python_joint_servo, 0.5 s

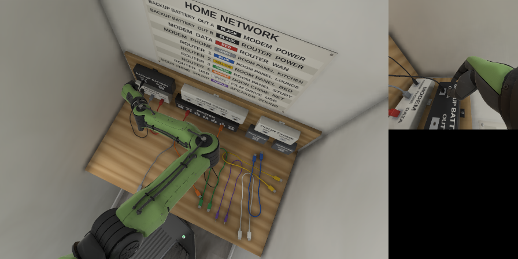R joints -22 74 103 -35 30, 488 -554 1044, 32 -67 -67, 94 29 15, 8, tips 16 30 124, 15 63 125, 7 43 73, -10 40 66. Torso joints 822. Base. Camera -44 -334 2063, 21 -23 -95, -74 -67 -1
arm.servo_j([-0.382, 1.292, 1.791, -0.605, 0.519])
arm.gripper.move(0.008)
arm.move_thumb(0.016, 0.030, 0.124)
arm.move_index(0.015, 0.063, 0.125)
arm.move_middle(0.007, 0.043, 0.073)
arm.move_ring(-0.010, 0.040, 0.066)
torso.move(0.822)
base.move(0.000, 0.000, 0.000)

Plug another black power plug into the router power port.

arm.servo_j([-0.396, 1.306, 1.805, -0.626, 0.561])
